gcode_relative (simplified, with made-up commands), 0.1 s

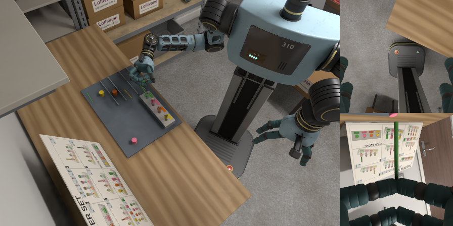R 327 -422 176, 94 30 -18, -27 94 21, 0, tips 19 -5 108, 19 5 109, -19 5 109, -19 -5 108. L 434 127 371, 0 0 -100, 0 -100 0, 112, tips 19 66 131, 19 -66 131, -19 -66 131, -19 66 131. Base. Camera 830 -38 965, -48 -22 -85, -48 88 4

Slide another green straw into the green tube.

T1 G91 G1 X-5.7 Y1.7 Z-1.8 A-1.0 B-1.4 C0.1 S0.0
T1 M100 (thumb) 0.0 0.0 -1.0
T1 M100 (index) 0.0 0.0 -1.0
T1 M100 (middle) 0.0 -0.1 -1.0
T1 M100 (ring) 0.0 1.0 -1.0
